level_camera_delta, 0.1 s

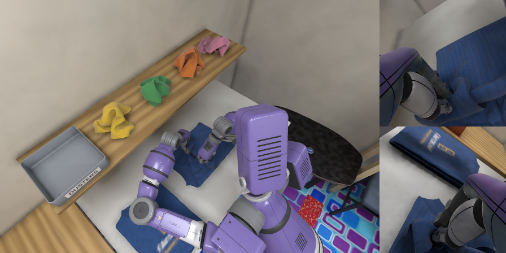R 87 942 419, 0 100 -1, -72 0 -70, 1, tips 14 34 125, 21 49 125, 4 51 127, -13 47 122. L -24 943 514, 0 100 0, -42 0 -91, 1, tips 14 -37 125, 21 -54 126, 4 -52 126, -13 -48 122. Base. Camera 1826, 0 83 56, 100 0 0

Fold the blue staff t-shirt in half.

R490519489500500500499t507546474i497473485m501484491r500499500 L490520489500501500499t507456474i497528485m501514492r500500500 B500500500
